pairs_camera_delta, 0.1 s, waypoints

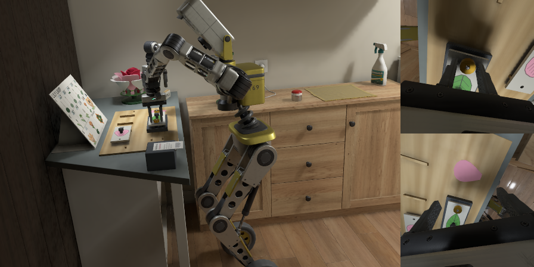R -234 -244 2152, 7 94 34, 82 -25 52, 110. L -208 -67 1936, 7 94 34, -99 11 -10, 37. Base. Camera 645, -7 -94 -34

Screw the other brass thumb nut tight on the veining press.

R: position x=-1 y=+0 z=+0 | L: position x=+0 y=-1 z=-1 rotation rx=-0.8 ry=-9.5 rz=-3.4 grip=-16 | base forward=+0 left=+0 turn_left=+0.0
